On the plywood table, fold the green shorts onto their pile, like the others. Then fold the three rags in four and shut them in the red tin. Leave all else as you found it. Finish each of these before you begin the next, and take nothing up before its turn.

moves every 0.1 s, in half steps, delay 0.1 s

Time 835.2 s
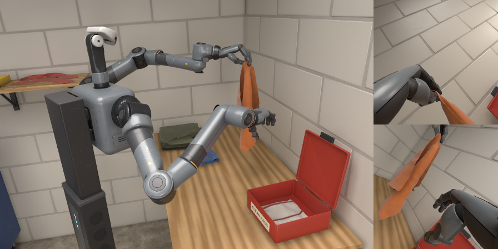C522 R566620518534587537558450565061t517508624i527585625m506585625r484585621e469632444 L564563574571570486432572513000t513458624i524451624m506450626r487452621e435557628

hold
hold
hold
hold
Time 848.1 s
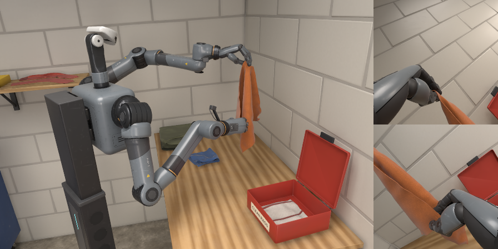C522 R551627562520526595598500479002t517535624i524552625m506553625r487555621e451661482 L564563574571570486432572513000t513458624i524451624m506450626r487452621e435557628

Rt500505500m500495500r501494500
Rt500507500r500494500
Rt500503499i500498499m500499499
Rt502518494i499489496m500494497
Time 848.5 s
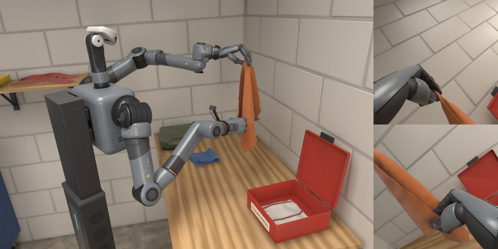C522 R551627562520526595598500479000t516536625i524551625m506550626r487548621e451661482 L564563574571570487432572513000t513458624i524451624m506450626r487452621e435557628

Rt504532485i498480491m500489494
Rt507543476i498473486m500485492
Rm500486492
Rt507540477
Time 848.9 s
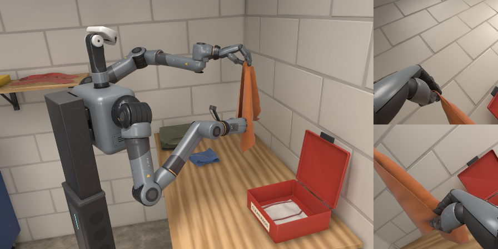C522 R551627562520526595598500479000t515539624i524549624m506549625r487547621e451661482 L564563574571570487432572513000t513458624i524451624m506450626r487452621e435557628

hold
hold
hold
hold
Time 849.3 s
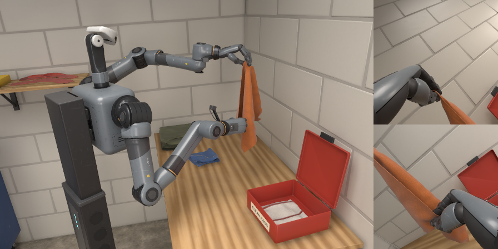C522 R551627562520526595598500479000t515540623i524549624m506549625r487547621e451661481 L564563574571570487432572513000t513458624i524451624m506450626r487452621e435557628

hold
hold
hold
hold
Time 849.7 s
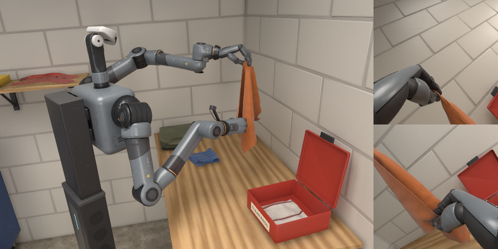C522 R551627562520526595598500479000t515540623i524549624m506549625r487547621e451661481 L564563574571570486432572513000t513458624i524451624m506450626r487452621e435557628

hold
hold
hold
hold
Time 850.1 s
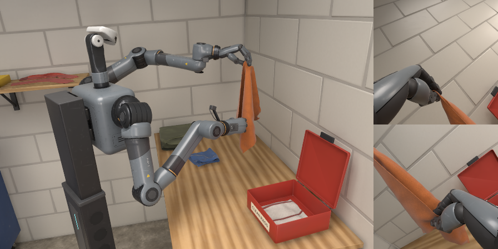C522 R551627562520526595598500479000t515540623i524549624m506549625r487547621e451661481 L564563574571570487432572513000t513458624i524451624m506450626r487452621e435557628

hold
hold
hold
hold
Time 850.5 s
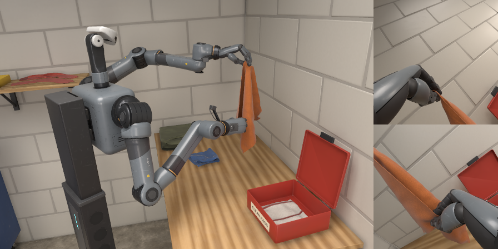C522 R551627562520526595598500479000t515540623i524549624m506549625r487547621e451661481 L564563574571570487432572513000t513458624i524451624m506450626r487452621e435557628

hold
hold
hold
hold
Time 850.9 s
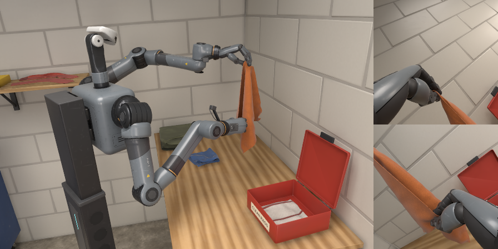C522 R551627562520526595598500479000t515540623i524549624m506549625r487547621e451661481 L564563574571570487432572513000t513458624i524451624m506450626r487452621e435557628

hold
hold
hold
hold
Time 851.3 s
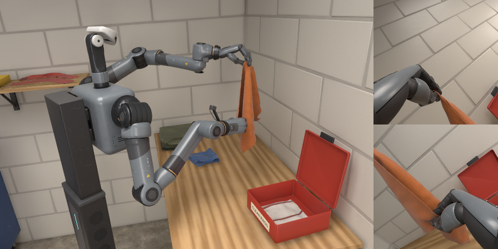C522 R551627562520526595598500479000t515540623i524549624m506549625r487547621e451661481 L564563574571570487432572513000t513458624i524451624m506450626r487452621e435557628

hold
hold
hold
hold
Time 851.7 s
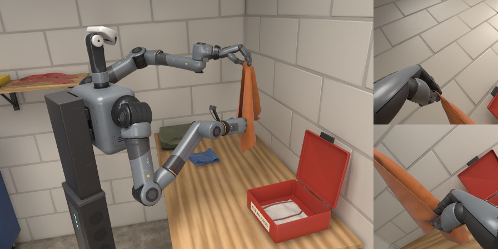C522 R551627562520526595598500479000t515540623i524549624m506549625r487547621e451661481 L564563574571570487432572513000t513458624i524451624m506450626r487452621e435557628

R497492492493502493500 L493506507500498502500
R496486482486502486500 L488514516501496504500
R495484478483504482500 L485516520501494504500
R495482480483504482500 L485516520501494504500
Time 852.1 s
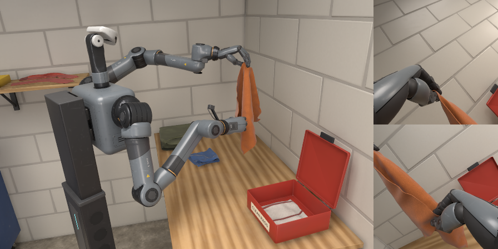C522 R551625559524531592597490478000t515540623i524549624m506549625r487547621e450660479 L562565577569571489430570512000t513458624i524451624m506450626r487452621e434557630

R497484480483504482500 L485516520501496504500
R497484480481504482500 L487518520501496506500
R497484480483504482500 L486516518501494506500e485488508
R497484480483502482500 L486516518501494506500e485488508
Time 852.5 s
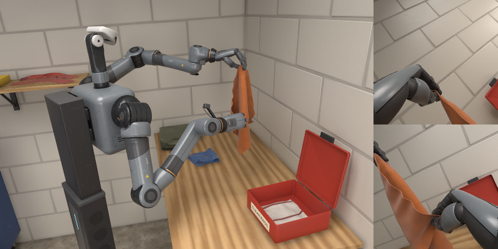C522 R550621555531540586594475478000t515541623i524549624m506549625r487547621e450659475 L559569581567573491427568510000t513458624i524451624m506450626r487452621e431556633

R498486482480502485500 L482522519501494506500e485490510
R498490486476500487500 L480526519499494508500
R500494488476500489500 L480530519499494510500
R502496488476500489500 L482530517501494510500
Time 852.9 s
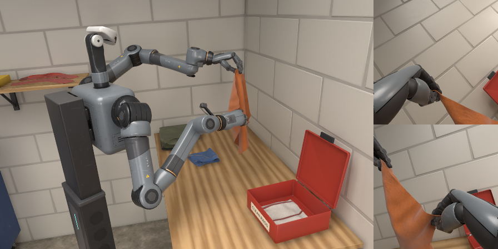C522 R550620551536550579591462483000t514542623i524548624m506549625r487547621e453656470 L555575585563577494423564506000t513458623i524451624m506450626r487452621e427555636

R502494488476500489500t508537479 L480528519501494510500
R502492486476498489500 L480530517499494510500
R500492486476498489500 L480530517499494510500
R500494488476500489500e520478469 L480530519501494510500
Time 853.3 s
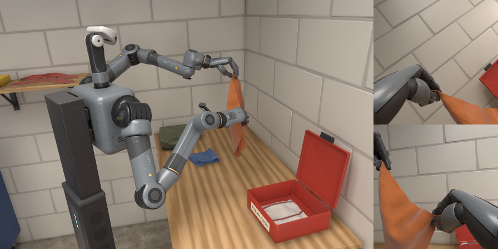C522 R551619548540560570587452491000t514542622i524548624m506550625r487547621e457653464 L550581589558581497419558503000t513457623i524450624m506450626r487452621e425554638

R500496488474500489500e522474467 L480528519501494510500
R502494488474500487500e529454446 L480530519501492510500
R502494488474500487500e537430426 L480530517501492510500
R500494488477498491500e540414422 L480530517499494510500
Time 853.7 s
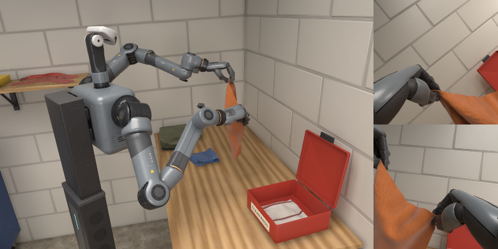C522 R551618545545568557583444501000t514543622i524549624m506551626r487547621e463643452 L546588593552585500415552500000t513457623i524450624m506449626r487452621e422553639

R501496490477494497500e543402430 L480532515500494512500
R501500496478492505500e543404446 L481536511500494512500
R504500499477492509500 L481538511500492512500
R504500501477490509500 L480540513498492512500
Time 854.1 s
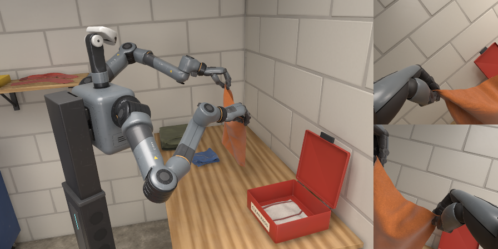C522 R552618543541578547584447515000t514543622i524548624m506551626r487547621e472624440 L541596596545589502411545495000t513457623i524450624m506449626r487452621e421552640

R504500499477490509500 L479538511498494512500e494494501
R502500498477490509500 L479538511500494512500
R501500496479490509500 L481536509500492512500
R503502496479490509500 L481538509498492512500
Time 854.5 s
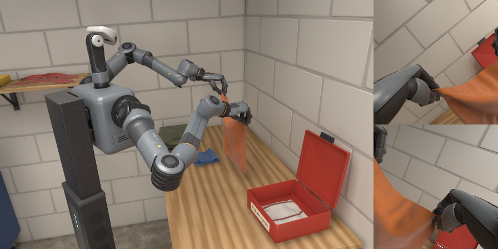C522 R552619542532587537585456529000t514544622i524548624m506551626r487547621e478613438 L537604598537593503408537490000t513457623i524450624m506449626r487452621e420552640

R505502495477490507500e524446497 L481538509500494512500
R504500497477490507500 L481538509500494512500
R502500500477492509500 L481538509500494512500
R504500499477492509500 L481540509498494512500
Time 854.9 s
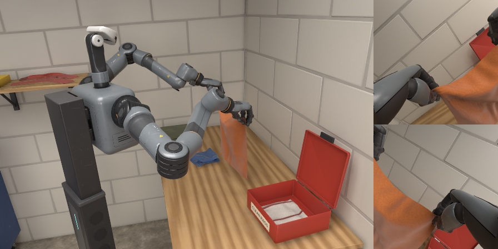C522 R553619541524594523585468541000t513544622i524548624m506552626r487547621e483602438 L533613600528596504405528486000t513457623i524450624m506449626r487452621e420553641

R504500497477490509500 L481538511498492512500e502500498
R504502497479490509500 L481536511500492512500e502498498
L489522506e502498498
R500498500496498501500
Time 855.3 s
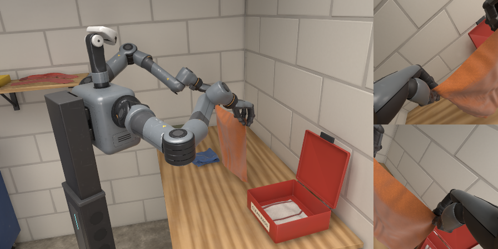C522 R553620540517598512584479550000t513544622i524548624m506552626r487547621e487594440 L529620602521598504404521481000t513457623i524450624m506449626r487452621e420553641

hold
hold
L498500500
hold
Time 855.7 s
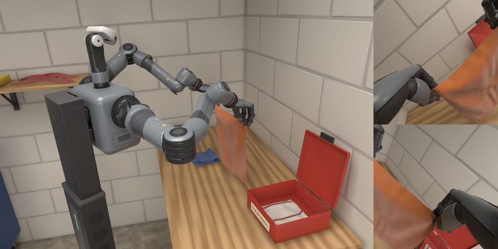C522 R553620540518598511584479551000t513544622i524548624m506552626r487547621e487594440 L529620602521598504404521481000t513457623i524450624m506449626r487452621e420553641

hold
hold
hold
hold
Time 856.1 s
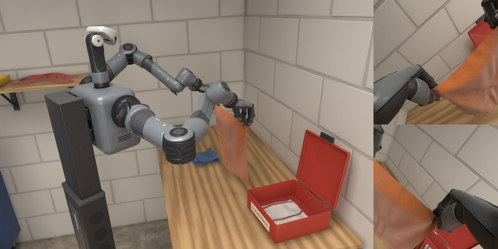C522 R553620540518598511584479550000t513544622i524548624m506552626r487547621e487594440 L529620602521598504404521481000t513457623i524450624m506449626r487452621e420553641

hold
hold
hold
hold
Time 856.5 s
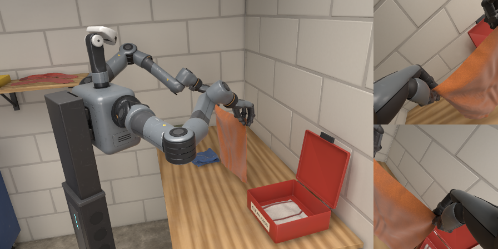C522 R553620540518598511584479550000t513544622i524548624m506552626r487547621e487594440 L529620602521598504404521481000t513457623i524450624m506449626r487452621e420553641

hold
hold
hold
hold
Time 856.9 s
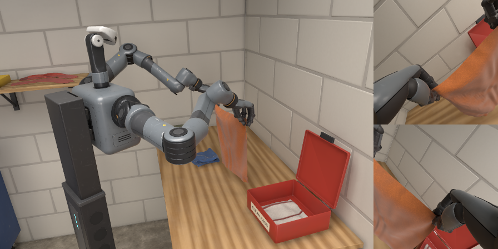C522 R553620540518598511584479550000t513544622i524548624m506552626r487547621e487594440 L529620602521598504404521481000t513457623i524450624m506449626r487452621e420553641

hold
hold
hold
hold
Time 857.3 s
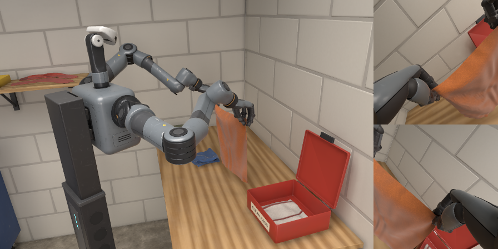C522 R553620540518598511584479550000t513544622i524548624m506552626r487547621e487594440 L529620602521598504404521481000t513457623i524450624m506449626r487452621e420553641

hold
hold
hold
hold
hold
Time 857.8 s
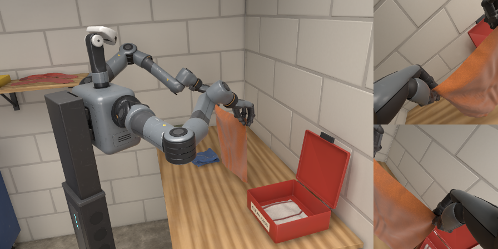C522 R553620540518598511584479550000t513544622i524548624m506552626r487547621e487594440 L529620602521598504404521481000t513457623i524450624m506449626r487452621e420553641

hold
hold
hold
hold
hold
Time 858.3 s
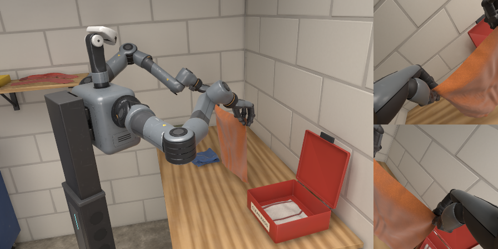C522 R553620540518598511584479550000t513544622i524548624m506552626r487547621e487594440 L529620602521598504404521481000t513457623i524450624m506449626r487452621e420553641

Re500508500
R500500498e503534506
Re506554511
Re509562519
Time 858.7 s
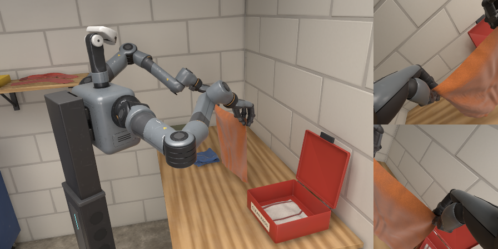C522 R553620540518598511584479550000t513544622i524548624m506552626r487547621e488601441 L529620602521598504404521481000t513457623i524450624m506449626r487452621e420553641

R500500502e509566523
Re508568527
R496504501496500503500e508558529 L496502501499500504500
R487514496493500509500 L487512496497500510500
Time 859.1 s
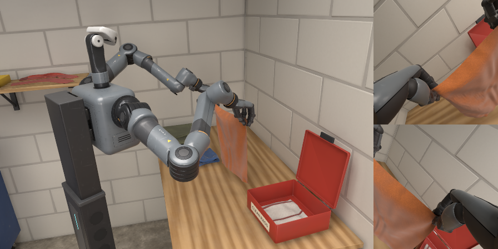C522 R553620540517598511584480551000t513544622i524548624m506552626r487547621e490615447 L529620602520598504404520481000t513457623i524450624m506449626r487452621e420553641

R481522492490500513500 L481522492496500517500
R477526491490500517500 L477526491497500521500t510461477
R477526491490500517500 L478524489497500521500
R479526491488500518500 L478526489495500521500
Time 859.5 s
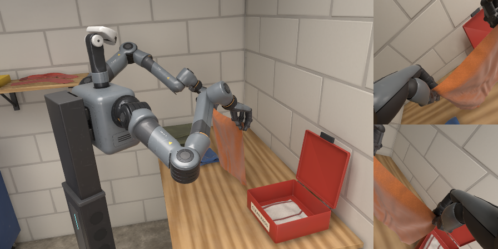C522 R548625538505600504585493552000t513544622i524548624m506552626r487547621e490614447 L524625600507600501402507481000t513457623i524450624m506449626r487452621e421551639

R479526491488500518500 L479526491495498521500
R479524493488500516500 L479526493496498519500
R479524493490500515500 L479524491496500517500
R479524493492500513500 L479524491498500514500e507498493
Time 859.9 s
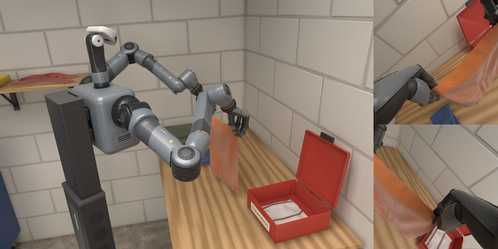C522 R543631536493600496585508551000t513545622i524549624m506552626r487547621e491613447 L519631598493600498402492481000t513457623i524450624m506449627r487452621e423552638

R479524491493500511500 L479522491498500512500
R477524491493500509500 L477524491498500512500
R477522493493500509500 L477524491498500512500
R479524493493500509500 L479524493499500510500
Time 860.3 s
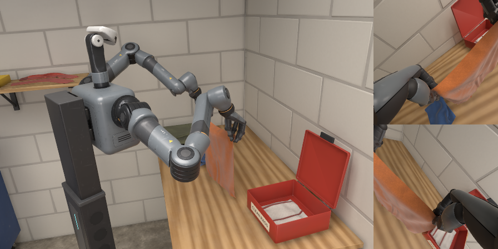C522 R538636534486599492585517551000t513545622i524549624m506552626r487547621e490613446 L514636596484599496403483481000t513457623i524450624m506449627r487452621e424552637

R487522496495500509500 L487522496499500508500
R504518501497500506500 L506518501499500506500
R521514509 L521514507499500504500
R530514512498500502500 L530514512
